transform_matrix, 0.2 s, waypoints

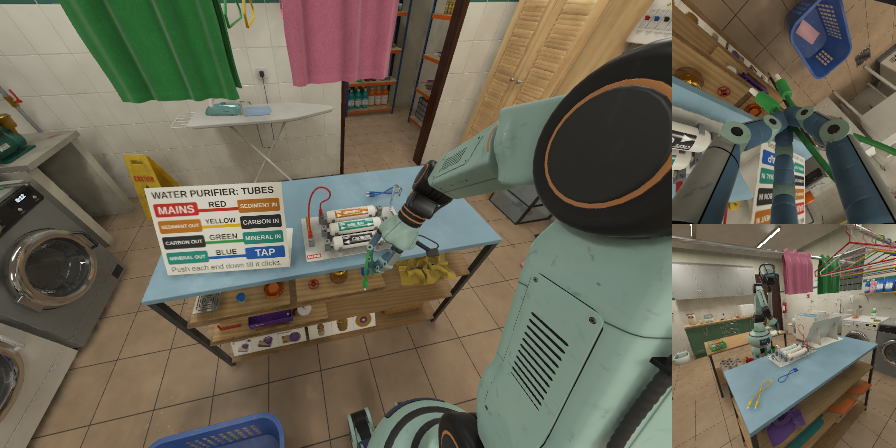R 356 25 189, -14 46 -88, -32 82 48, 0, tips 0 -3 147, 8 3 148, -7 4 148. Base. Head -12 46. Camera 49 195 686, 68 -14 -72, -20 -98 0
matrix: -0.937 -0.323 -0.136 0.356 -0.348 0.816 0.461 0.025 -0.038 0.479 -0.877 0.189; gripper: 0.000; thumb: 0.000 -0.003 0.147; index: 0.008 0.003 0.148; middle: -0.007 0.004 0.148
base: 0.000 0.000 0.000
head: -0.201 0.799

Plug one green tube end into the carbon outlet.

matrix: -0.937 -0.322 -0.138 0.357 -0.349 0.815 0.462 0.025 -0.036 0.481 -0.876 0.188; gripper: 0.017; thumb: 0.000 0.014 0.136; index: -0.015 -0.009 0.132; middle: 0.016 -0.009 0.131
base: 0.002 -0.001 0.000
